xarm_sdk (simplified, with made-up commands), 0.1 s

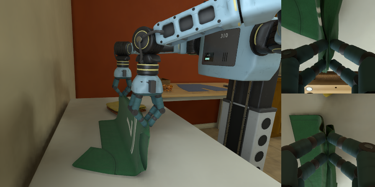R 498 -189 151, 0 0 -100, -100 0 0, 0, tips 19 -10 128, 19 7 128, -19 8 128, -19 -9 128. L 499 175 151, 0 0 -100, -100 0 0, 0, tips 19 9 129, 19 -7 127, -19 -8 129, -19 8 128. Base. Camera 647 589 325, -29 -93 -21, -96 29 4
right.set_servo_cartesian([497.8, -189.3, 150.6, 179.9, 0.0, -90.2])
right.set_gripper_position(1)
right.move_thumb(18.9, -9.6, 128.4)
right.move_index(18.6, 6.7, 127.8)
right.move_middle(-18.6, 8.2, 128.3)
right.move_ring(-18.6, -8.7, 128.4)
left.set_servo_cartesian([498.9, 175.0, 150.9, 179.8, 0.2, -90.0])
left.set_gripper_position(2)
left.move_thumb(18.8, 9.4, 128.5)
left.move_index(18.6, -7.0, 127.4)
left.move_middle(-18.6, -8.2, 128.5)
left.move_ring(-18.6, 8.2, 128.5)
base.move(0.0, 0.0, 0.0)

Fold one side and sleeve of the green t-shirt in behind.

right.set_servo_cartesian([513.4, -189.4, 163.9, 180.1, 0.0, -90.2])
right.set_gripper_position(0)
right.move_thumb(18.9, 13.3, 114.9)
right.move_index(18.6, -25.1, 104.3)
right.move_middle(-18.6, -25.8, 103.2)
right.move_ring(-18.6, 25.3, 103.3)
left.set_servo_cartesian([514.7, 175.3, 164.7, 180.0, 0.3, -90.0])
left.set_gripper_position(0)
left.move_thumb(18.8, -13.5, 114.5)
left.move_index(18.6, 24.8, 104.5)
left.move_middle(-18.6, 25.6, 103.5)
left.move_ring(-18.6, -25.7, 103.5)
base.move(0.0, 0.1, 0.0)
